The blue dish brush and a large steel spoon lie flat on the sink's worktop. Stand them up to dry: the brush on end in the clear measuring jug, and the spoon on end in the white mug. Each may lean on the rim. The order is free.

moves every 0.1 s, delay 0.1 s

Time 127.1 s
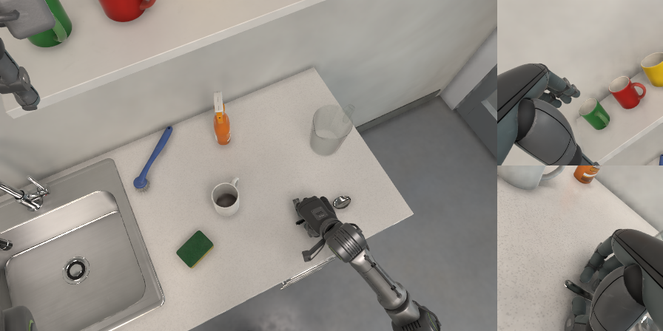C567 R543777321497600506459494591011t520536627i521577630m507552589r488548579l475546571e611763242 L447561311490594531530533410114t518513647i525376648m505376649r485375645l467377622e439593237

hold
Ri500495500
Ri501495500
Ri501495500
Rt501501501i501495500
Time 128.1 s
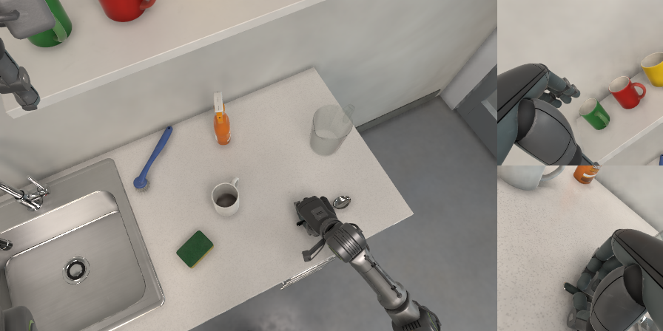C567 R543777321497600506459493591000t520541628i522565630m507551588r488548579l475546571e611763242 L447561311490594531530533410114t518513647i525376648m505376649r485375645l467377622e439593237

Rt501505498i501496497m500500496r500500496l500500497
Rt501506498i501495497l501500497
Rm500500496r500500496l501501497
Ri501494497m500500496r500500497l501501497
Rm500500496r500500497
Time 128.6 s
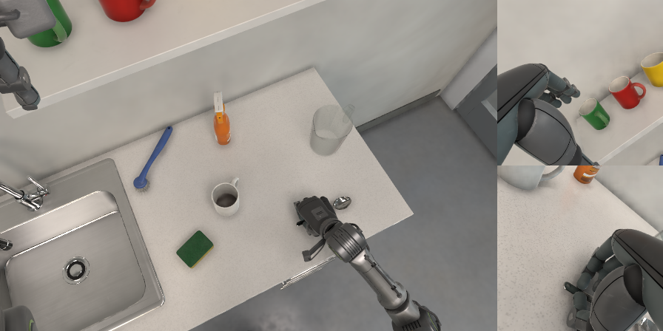C567 R543777321497600506459493591000t521542628i522566630m507552584r488548575l475547567e611763242 L447561311490594531530533410114t518513647i525376648m505376649r485375645l467377622e439593237

Rm500500496r500501497l500500497
Rm500500496r500501497l500500497
hold
Rm500500497r500501497l500501497
hold
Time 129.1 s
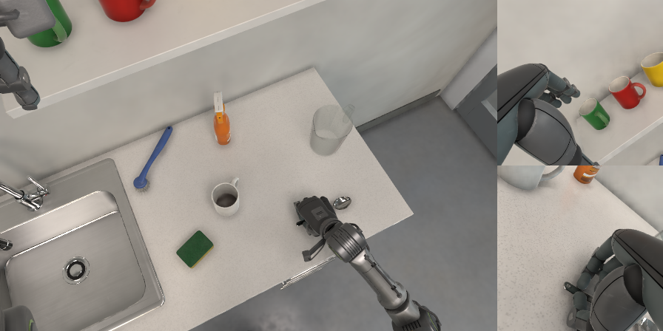C567 R543777321497600506459493591000t521542628i522565630m508552578r488549570l475547563e611763242 L447561312490594531530533410114t518513647i525376648m505376649r485375645l467377622e439593237

Rm500501498r500501497
Rm500501498l500501499
hold
R500499499500500501500m500501499r499502499l500501499
R500496499499500503500
R501491498497499507500
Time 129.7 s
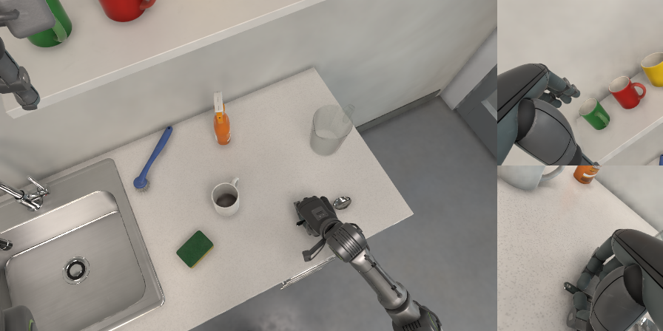C567 R543777321497600506459493591000t521542628i522565630m508553575r488551567l474549560e611763242 L447561312490594531530533410114t518513647i525376648m505376649r485375645l467377622e439593237

R502486498495498510500
R505479498493497515500
R507475497491497519500
R510471497489496521500
R511469498488496522500
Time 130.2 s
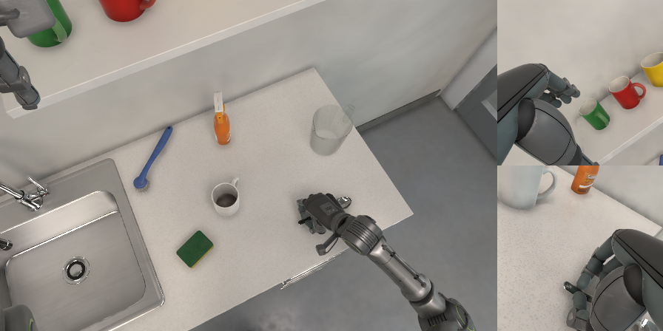C567 R544771320480598497457494590000t521542628i522565630m508553575r488551567l474549560e625753246 L447561312490594531530533410114t518513647i525376648m505376649r485375645l467377622e439593237

R513469499488496522500
R514470500488496522500
R515472501489496521500
R515474503489497519500
R515476504490497518500
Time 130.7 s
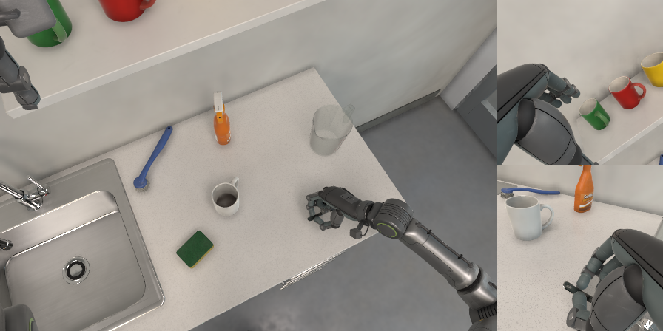C567 R548760320454586480453495588000t521542628i522565630m508553575r488551567l474549560e646728250 L447561312490594531530533410114t518513647i525376648m505376649r485375645l467377622e439593237

R515477505491497517500
R515479505491497516500
R515481506490497515500
R516482506489497516500
R518481507489496517500
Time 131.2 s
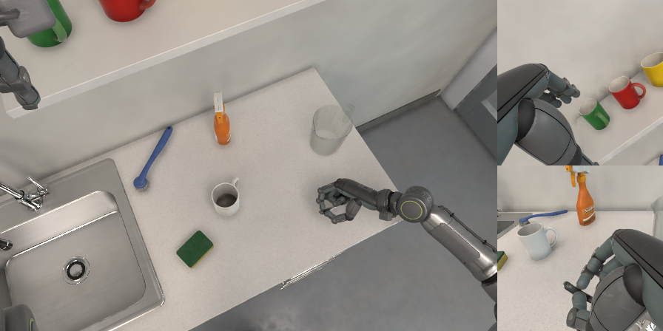C567 R553751321437570467450496586000t521542628i522565630m508553575r488551567l474549560e653715250 L447561312490594531530533410114t518513647i525376648m505376649r485375645l467377622e439593237

R520480509488496518500
R521479511486495519500
R518475512485494520500
R513472512485494520500
R499467511485493520500
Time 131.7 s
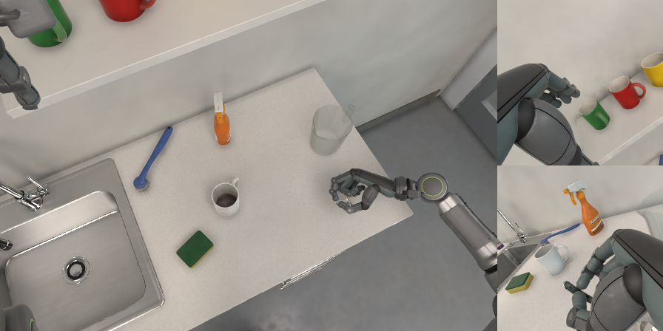C567 R560742325425545452445498584000t521542628i522565630m508553575r488551567l474549560e653714253 L447561312490594531530533410114t518513647i525376648m505376649r485375645l467377622e439593237

R484465508485493520500t500506497i501493496
R464465504486492518500t499504498i500496498m500500501r500500501l501500501
R448466501487492516500m500499503r500499502l501499502
R437468499488492513500
R432470498489493511500m500499503r500499502l501499503
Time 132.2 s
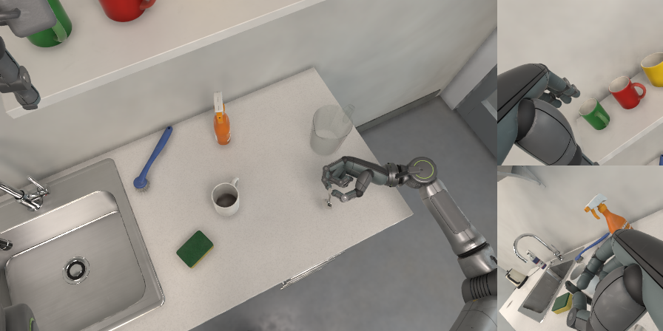C567 R550727328423514438437499578000t521542628i522565630m508553576r488551568l474549561e642724262 L447561312490594531530533410114t518513647i525376648m505376649r485375645l467377622e439593237

R431470497491494509500
R431470497494494506500
R431469498498495503500
R430469498501495500500i501495498m500500502r500499501
R428472499505495498500
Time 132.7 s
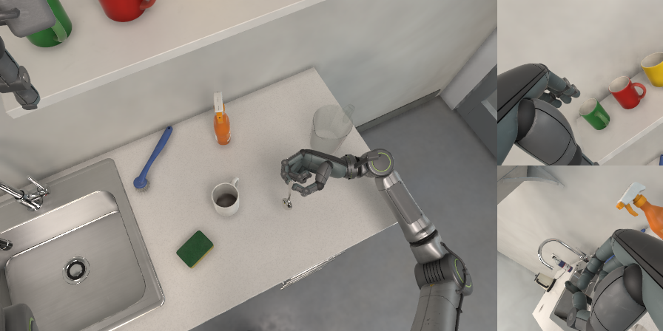C567 R522715327429500430430500571000t521542628i522565630m508552578r488550570l474548564e621738273 L447561312490594531530533410114t518513647i525376648m505376649r485375645l467377622e439593237

R427475498508495495500
R426479498511495493500
R426482498513495491500
R432487497513495490500
R440493496512496490500
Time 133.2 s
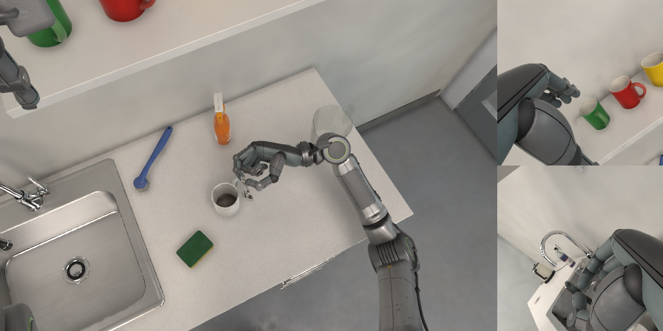C567 R493707327435513425424497565000t521542628i522565630m508552580r488549571l475548564e594742287 L447561312490594531530533410114t518513647i525376648m505376649r485375645l467377622e439593237

R454500496509497492500
R467505496507498494500
R481505497
R491503498
hold
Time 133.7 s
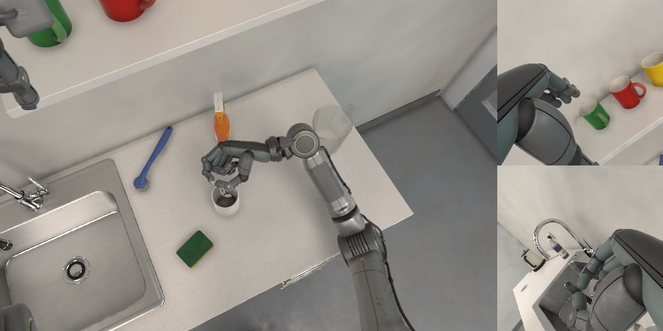C567 R478708326441526424421498561000t521542628i522565630m508552580r488549571l475548564e575741293 L447561312490594531530533410114t518513647i525376648m505376649r485375645l467377622e439593237

hold
hold
hold
R498506502
R497515506
R496526506501500499500
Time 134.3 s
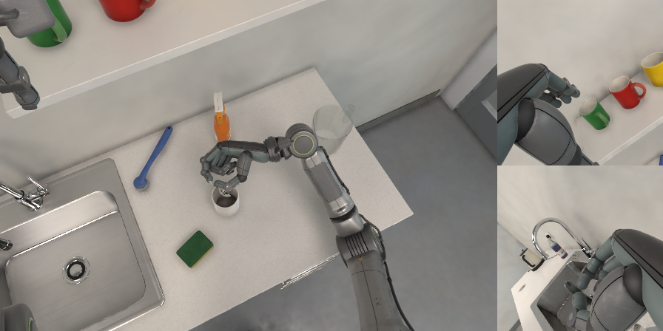C567 R477710327440527424421498561000t521542628i522565630m508552580r488549571l475548564e574741293 L447561312490594531530533410114t518513647i525376648m505376649r485375645l467377622e439593237

R495534502502499498500
R493538493505497496500
R491538486509494494500
R490537480512492492500
R490535479514491491500
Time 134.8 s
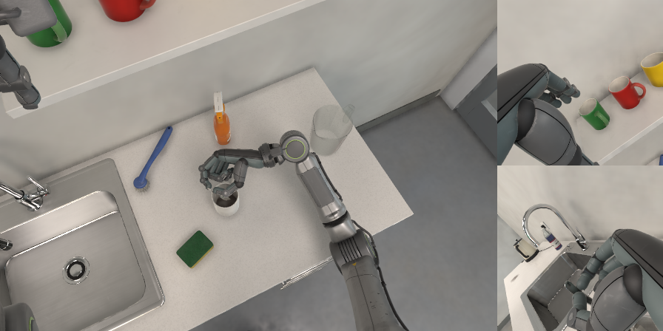C567 R475724326445534424419498558000t521542628i522565630m508552580r488549571l475548564e570745290 L447561312490594531530533410114t518513647i525376648m505376649r485375645l467377622e439593237

R492531481512492492500
R493527484510494493500
R495521488507496495500
R497516492505497497500
R499511495
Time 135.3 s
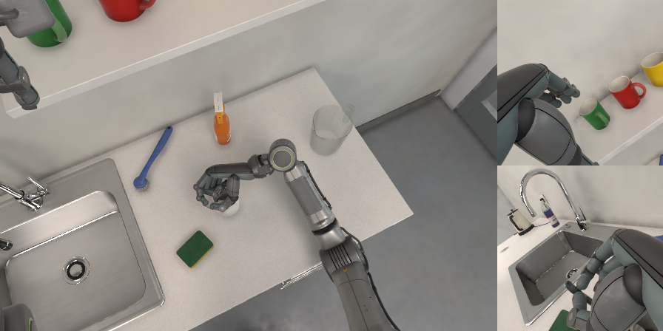C567 R473737320456549425414498550000t521542628i522565630m508552580r488549571l475548564e564749286 L447561312490594531530533410114t518513647i525376648m505376649r485375645l467377622e439593237

R499507497
hold
hold
hold
hold
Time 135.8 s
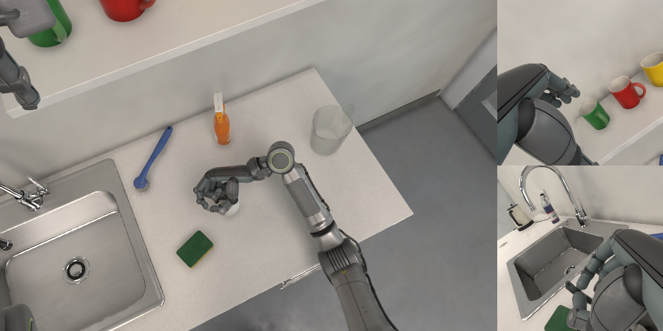C567 R472740319457551425413498549000t521542628i522565630m508552580r488549571l475548564e563751285 L447561312490594531530533410114t518513647i525376648m505376649r485375645l467377622e439593237

Rt500502499i500498498
R500499499t499500500i500499500
R500498500t500499500i500501500
hold
R500497500t500498500i500502500
R500497501t500498500i500502500
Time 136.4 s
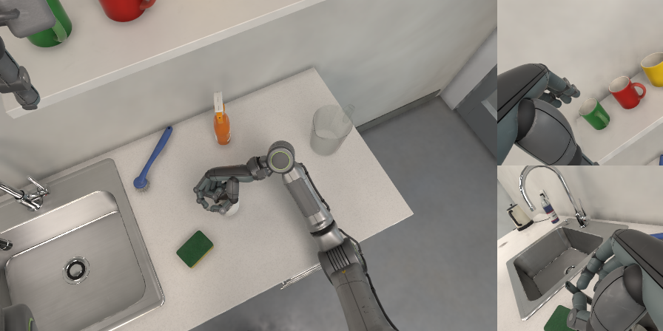C567 R473740320457551425413498549000t520541628i522566630m508552580r488549571l475548564e563750285 L447561312490594531530533410114t518513647i525376648m505376649r485375645l467377622e439593237

R502494505t500495500i499507500m500500503r500500502l500500502
R503490510502500500500t500492501i499510499m500501504r500498504
R501487519506500500500t499490501i498512499m500501504
R497487527511500499500t499490501i498511500m500500503r500498504l500500502
R488491532516501499500i499508500m500499504r500500503
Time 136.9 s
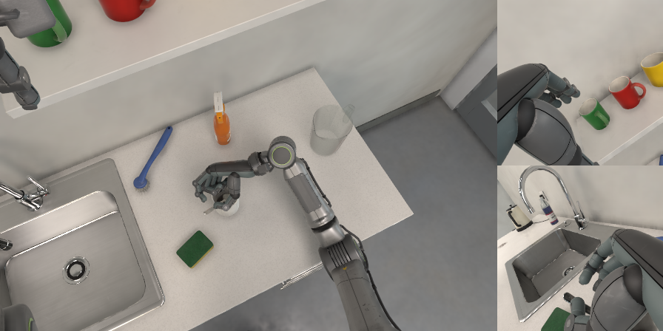C567 R473737323457552426413497549014t520533629i521576630m508553584r488548574l474548566e563748288 L447561312490594531530533410114t518513647i525376648m505376649r485375645l467377622e439593237

R480497532520501498500t500497499m500499504l500500502
R473503529522501497500t500500499r500501502l500500502
R468508526524501496500
R465512524524501496500
R461513523524501496500r500500501l501499501
